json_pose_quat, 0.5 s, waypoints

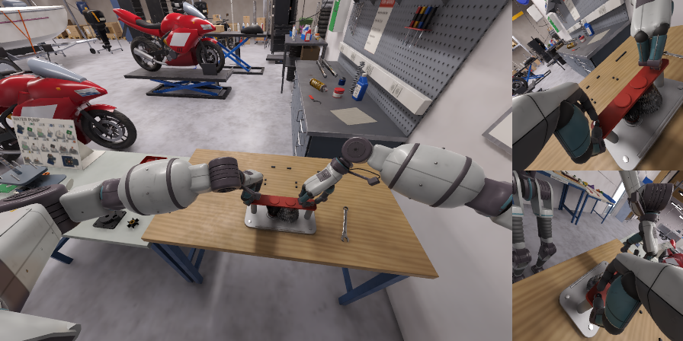R 568 -157 114, 2 0 -100, -35 94 -1, 6, tips 24 39 133, 27 77 136, 9 54 93. L 569 74 114, -1 -1 -100, -94 33 0, 6, tips 24 -40 133, 26 -77 135, 9 -55 93. Base. Camera 157 10 670, 71 9 -70, 12 -99 0
{"right": {"position": [0.568, -0.157, 0.114], "rotation": [0.007, -0.178, 0.984, -0.002], "gripper": 0.006, "thumb": [0.024, 0.039, 0.133], "index": [0.027, 0.077, 0.136], "middle": [0.009, 0.054, 0.093]}, "left": {"position": [0.569, 0.074, 0.114], "rotation": [0.006, 0.579, -0.816, 0.003], "gripper": 0.006, "thumb": [0.024, -0.040, 0.133], "index": [0.026, -0.077, 0.135], "middle": [0.009, -0.055, 0.093]}, "base": [0.000, 0.000, 0.000]}

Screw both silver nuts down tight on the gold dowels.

{"right": {"position": [0.566, -0.155, 0.114], "rotation": [-0.002, -0.537, 0.843, -0.001]}, "left": {"position": [0.568, 0.075, 0.114], "rotation": [-0.001, 0.845, -0.536, 0.004], "thumb": [0.024, -0.039, 0.133], "middle": [0.009, -0.055, 0.092]}}
